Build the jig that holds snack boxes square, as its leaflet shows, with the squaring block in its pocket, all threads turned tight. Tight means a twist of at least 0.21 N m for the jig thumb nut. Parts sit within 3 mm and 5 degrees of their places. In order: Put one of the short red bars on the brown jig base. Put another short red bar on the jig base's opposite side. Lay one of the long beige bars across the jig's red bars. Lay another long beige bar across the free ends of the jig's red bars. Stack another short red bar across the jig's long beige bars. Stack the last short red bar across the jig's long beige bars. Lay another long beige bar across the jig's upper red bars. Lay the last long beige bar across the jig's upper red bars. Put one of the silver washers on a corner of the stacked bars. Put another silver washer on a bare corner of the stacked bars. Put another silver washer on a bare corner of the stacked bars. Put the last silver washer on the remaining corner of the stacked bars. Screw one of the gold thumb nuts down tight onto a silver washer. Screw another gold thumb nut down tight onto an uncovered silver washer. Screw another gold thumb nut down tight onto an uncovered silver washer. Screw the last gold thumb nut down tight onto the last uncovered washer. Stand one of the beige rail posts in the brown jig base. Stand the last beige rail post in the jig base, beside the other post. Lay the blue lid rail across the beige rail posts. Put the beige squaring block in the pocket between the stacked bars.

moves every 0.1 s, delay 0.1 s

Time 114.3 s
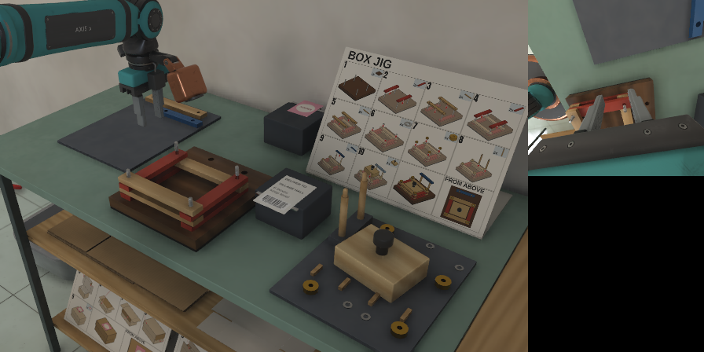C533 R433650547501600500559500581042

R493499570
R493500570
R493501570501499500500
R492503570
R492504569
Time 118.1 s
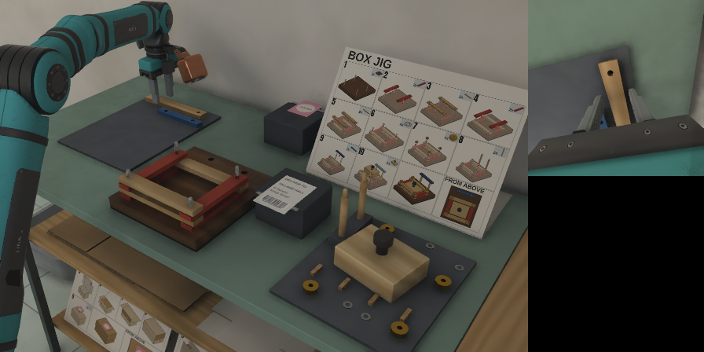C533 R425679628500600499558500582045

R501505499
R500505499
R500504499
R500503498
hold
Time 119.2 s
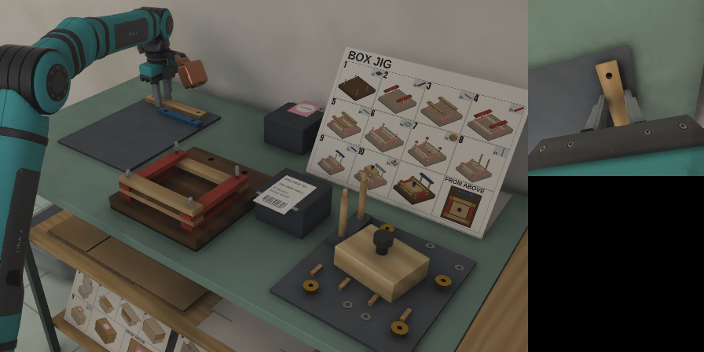C533 R425682628500600500558500581029

hold
hold
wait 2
R500493499
R500485498
R501472495
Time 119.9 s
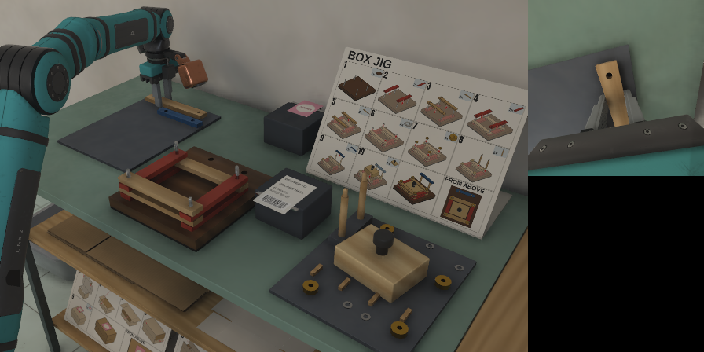C533 R425681628500600500558500581029

R503460490
R507452478
R510451466
R514457454
R516464447
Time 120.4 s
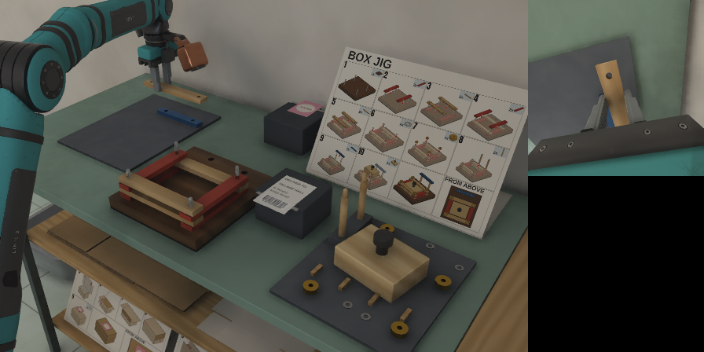C533 R428664620500600500559500581029

R518472442
R519479439
R519485437
R519489435
R519493435
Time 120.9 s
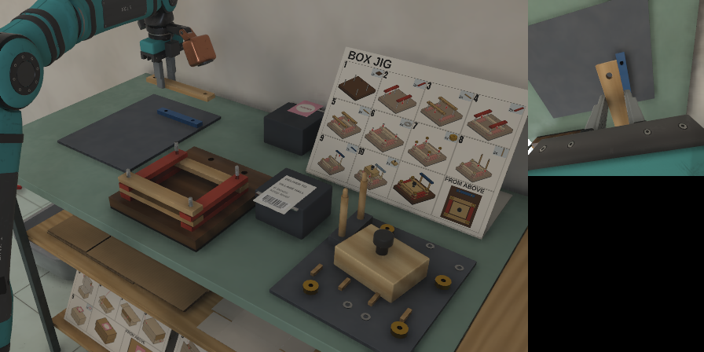C533 R435654595500600501558500581029

R519495435499501500500
R519497435
R519498435
R520499435
R519499436
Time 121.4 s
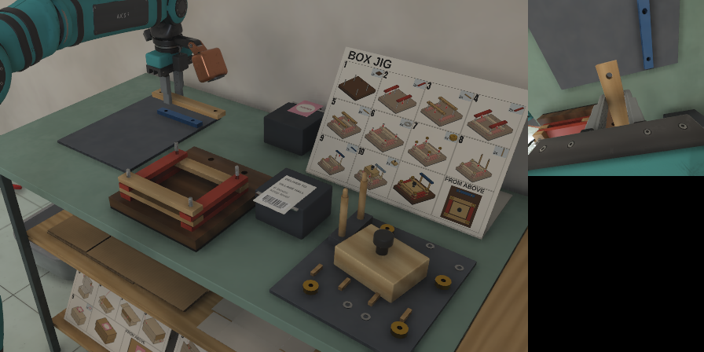C533 R444653567499600500559500581029

R519500436
R519501436
R518502439
R516503444
R513504453
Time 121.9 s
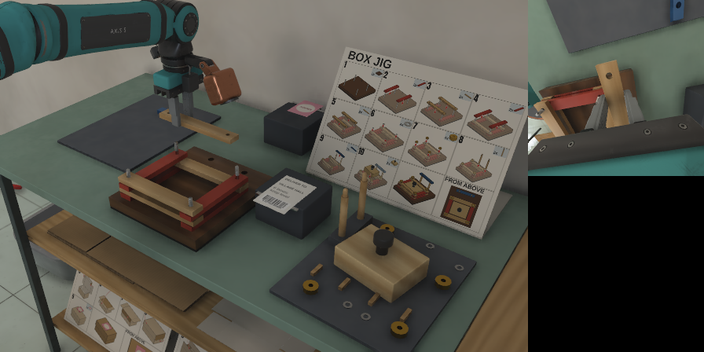C533 R453654540499600500559500581029

R511505462
R507506474
R504505484
R502503492
hold
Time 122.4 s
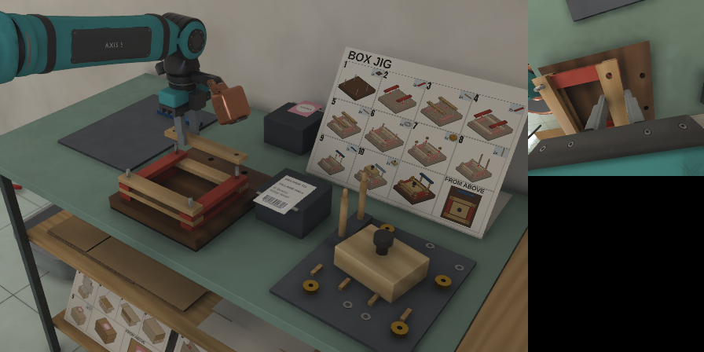C533 R457657526500600500559500581029

hold
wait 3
R499499500
R498499500
hold
hold
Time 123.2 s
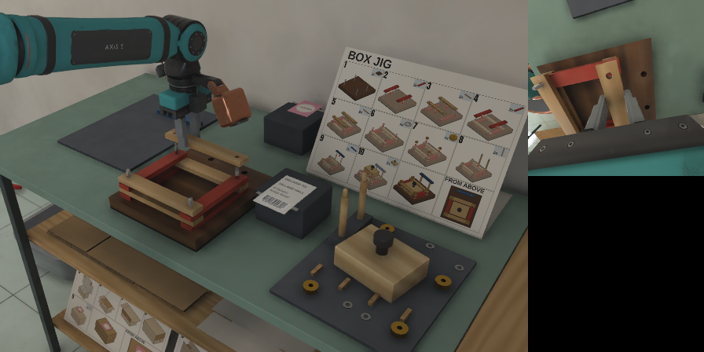C533 R457657526500600500559500581029

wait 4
R499500500500501500500
R499502500
R499505500
R499506500
R499506499
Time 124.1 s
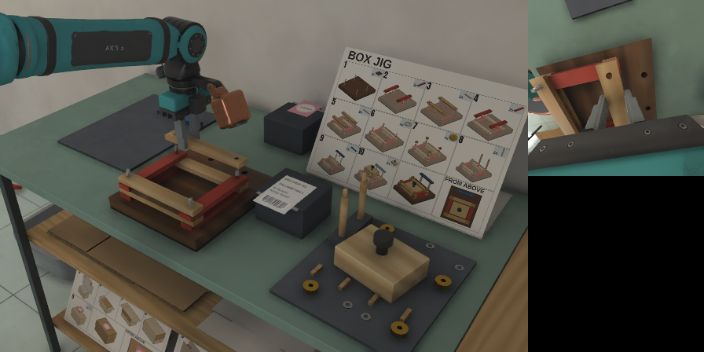C533 R457659527500600500560500580029

R499505499
R499505499
R499506499
R499506499
R500506499
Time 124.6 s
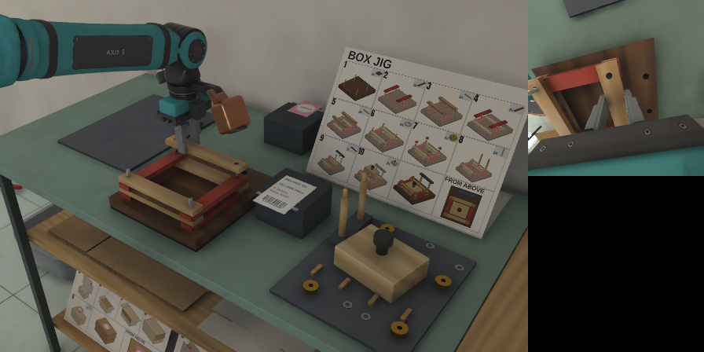C533 R456662526500600500560501580029

R500505500
R500506500
R499506500
R499506499
R499505499
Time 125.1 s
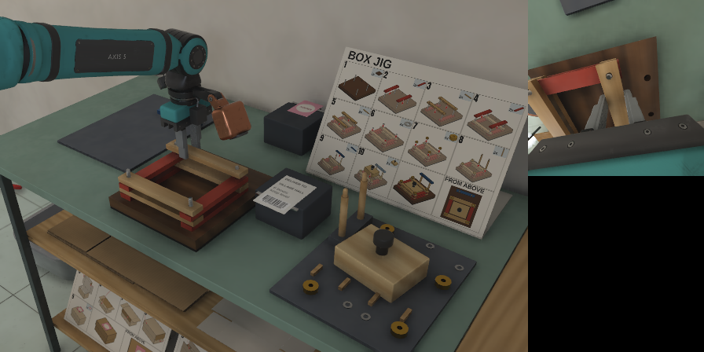C533 R456665527500600500560501580029

R499505499
R499505499
R499504499
hold
hold
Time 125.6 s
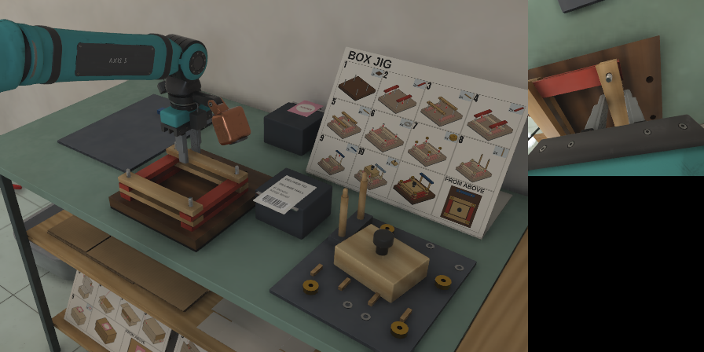C533 R456667526500600500560501580029

R500499500
hold
hold
R499499499501500500500
hold
hold
